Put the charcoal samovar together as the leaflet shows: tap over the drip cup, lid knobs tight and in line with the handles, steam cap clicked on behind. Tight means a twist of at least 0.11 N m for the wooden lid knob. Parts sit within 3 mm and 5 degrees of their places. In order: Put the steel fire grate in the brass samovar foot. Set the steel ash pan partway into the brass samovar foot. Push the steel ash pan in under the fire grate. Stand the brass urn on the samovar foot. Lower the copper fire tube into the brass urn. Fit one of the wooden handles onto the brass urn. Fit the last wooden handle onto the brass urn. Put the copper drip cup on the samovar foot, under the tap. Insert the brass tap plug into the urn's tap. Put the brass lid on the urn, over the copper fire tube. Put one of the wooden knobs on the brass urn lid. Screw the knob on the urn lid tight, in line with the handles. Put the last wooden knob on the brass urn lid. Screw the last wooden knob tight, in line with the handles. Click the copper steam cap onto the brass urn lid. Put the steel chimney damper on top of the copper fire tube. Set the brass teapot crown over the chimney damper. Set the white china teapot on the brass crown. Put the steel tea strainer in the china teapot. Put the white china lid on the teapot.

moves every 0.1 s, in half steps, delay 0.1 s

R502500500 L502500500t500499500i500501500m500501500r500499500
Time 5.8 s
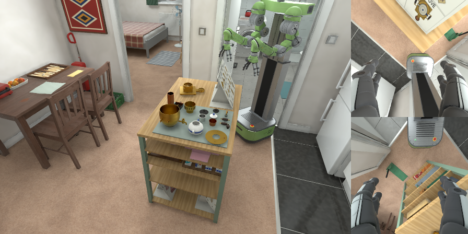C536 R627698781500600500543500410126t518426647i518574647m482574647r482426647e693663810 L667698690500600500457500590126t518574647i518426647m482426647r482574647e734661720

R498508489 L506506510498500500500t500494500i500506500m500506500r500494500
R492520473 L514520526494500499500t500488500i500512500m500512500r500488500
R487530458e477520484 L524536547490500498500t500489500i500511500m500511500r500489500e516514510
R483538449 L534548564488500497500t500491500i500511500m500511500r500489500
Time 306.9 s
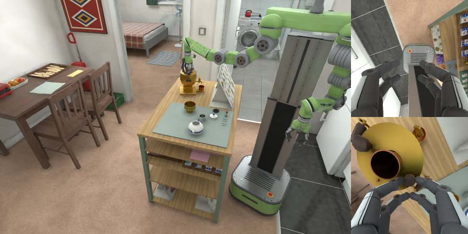C536 R521685659500600500565500424022t518481647i518519647m482507643r482493643e582634611 L677721482500600500422500562040t518528646i518472646m482472646r482528646e744675521

R516500492500416500500t500498500i500502500m500503500r500497500
R521500491500400500500t500497500i500502500
R522498493500392500500i500501499m500503500r500497500
R523498497500390500500t500500499m500508502r500493502
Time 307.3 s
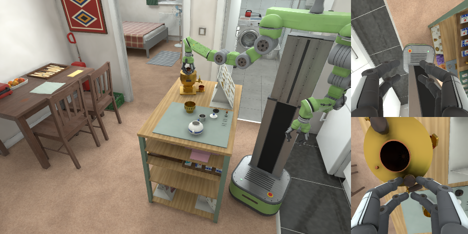C536 R522685658500600500594500467027t518479647i518521647m482510643r482490643e583634610 L677721482500600500422500562040t518528646i518472646m482472646r482528646e744675521

R522498501500390502500t500501500m500509503r500491503
R522500503500392500500m500508503r500492503
R519500505500404500500i500500501r500495502
R515500506500424500500t500503500i500499501m500499501r500501501
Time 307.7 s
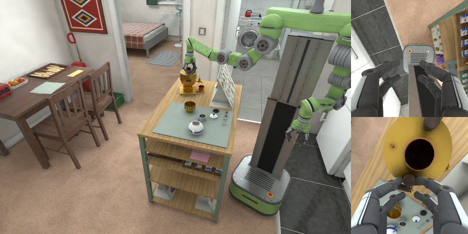C536 R526685658500600500586500550027t518479647i518522646m482519646r482481646e587631608 L677721482500600500422500562040t518528646i518472646m482472646r482528646e744675521

R511498505500452500500t500505499i500496500m500496500r500504500
R508498500500478500500t500505500i500495500m500496500r500504500
Rt500501500i500498500m500499500r500501500
Rt500504498i500493498m500495498r500505498
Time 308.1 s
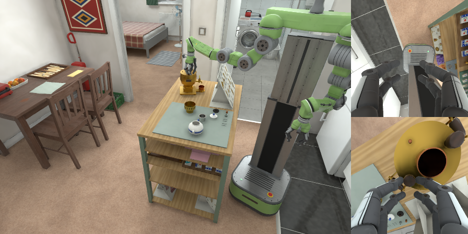C536 R527685659500600500568500574023t518481647i518520647m482516647r482484646e587630609 L677721482500600500422500562040t518528646i518472646m482472646r482528646e744675521

R506500499t500509496i500487495m500489495r500511495
Rt500512495i500483493m500485494r500515494
hold
Rt500512496i500484494
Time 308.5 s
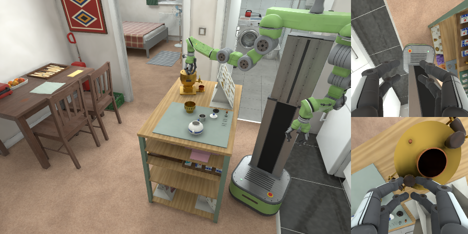C536 R527685659500600500568500574021t518482646i518519646m482507643r482493642e587631609 L677721482500600500422500562040t518528646i518472646m482472646r482528646e744675521

R504498499500502500500
R503498497500520500500
R499498494500544500500
R496498493500566502500
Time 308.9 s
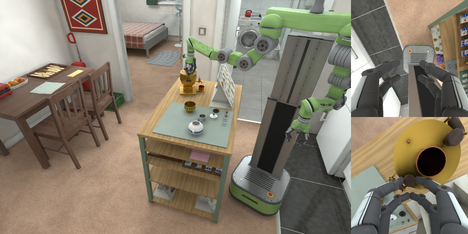C536 R527685659500600500578500563020t518483646i518519646m482506643r482494643e587631609 L677721482500600500422500562040t518528646i518472646m482472646r482528646e744675521

R494498492500578502500
R493498494500584500500
R493498496500584500500
R492498498500584500500
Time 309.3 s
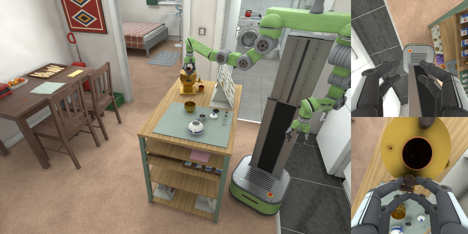C536 R524685658500600500598500518020t518483646i518519646m482506643r482494643e585633609 L677721482500600500422500562040t518528646i518472646m482472646r482528646e744675521

R492498500500584500500
R496498501500574500500
R498498501500560500500t500509497i500487496m500496498r500504498
R502498500500536500500t500503499i500496499m500499500r500501500
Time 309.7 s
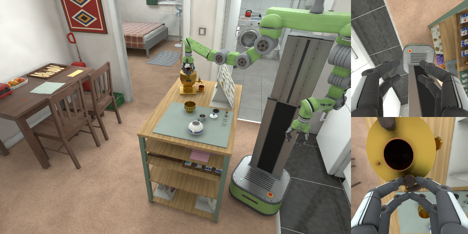C536 R522685658500600500593500463020t518483646i518519646m482506643r482494643e583633610 L677721482500600500422500562040t518528646i518472646m482472646r482528646e744675521

Rt500499500i500501500m500501500r500499500
R509498496502484500500t500499500i500501500m500501500r500499500
R514498495502458500500t500498500i500502500m500502500r500498500
R517500496500436500500t500498500i500502500m500502500r500498500
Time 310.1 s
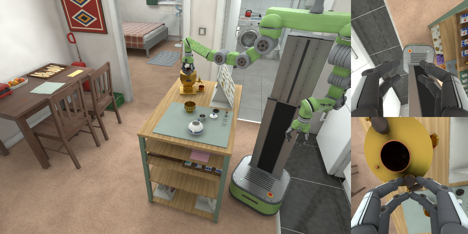C536 R522685658500600500592500461024t518481647i518520647m482508643r482492643e583634610 L677721482500600500422500562040t518528646i518472646m482472646r482528646e744675521

R519500496498422500500t500497500i500502500m500503500r500497500
R521500499500416500500t500498500i500501500m500502500r500498500
R520498501500414500500t501500500i500499500m500507502r500492502
R520498503500414500500m500509503r500491503
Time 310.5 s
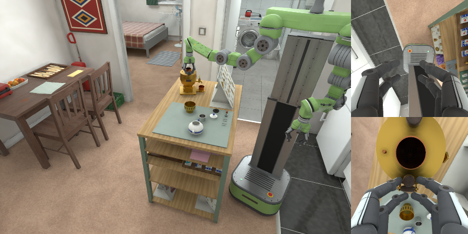C536 R524685658500600500599500515029t518478647i518522647m482510643r482490643e585633609 L677721482500600500422500562040t518528646i518472646m482472646r482528646e744675521

R518498504500416500500t500501500i500499500m500509503r500491503
R516500504500426500500
R514500503500442500500t500503500i500497500m500499501r500501501
R512500503500464500500t500505500i500495500m500496501r500504501
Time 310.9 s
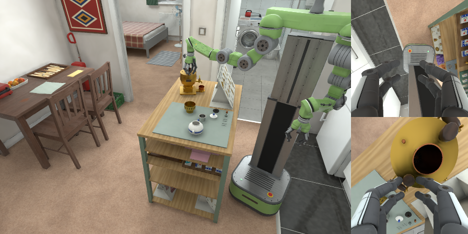C536 R527685659500600500573500568026t518479647i518521647m482519646r482480646e587631609 L677721482500600500422500562040t518528646i518472646m482472646r482528646e744675521

R508500500500482500500t500503500i500498500m500499500r500501500
Rt500504498i500495498m500496498r500504498
Rt500508496i500489495m500490495r500510495
Rt500511495i500484493m500486494r500514494
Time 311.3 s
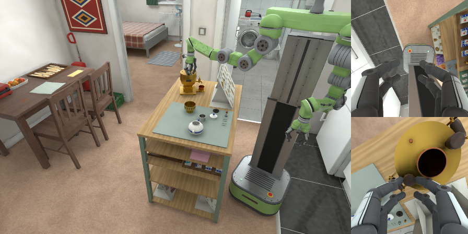C536 R527685659500600500567500574022t519481647i518518646m482515646r482485645e587631609 L677721482500600500422500562040t518528646i518472646m482472646r482528646e744675521

R506498499i500485494
Rt500512496i500484494
Rm500496499r500504499
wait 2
R506496499
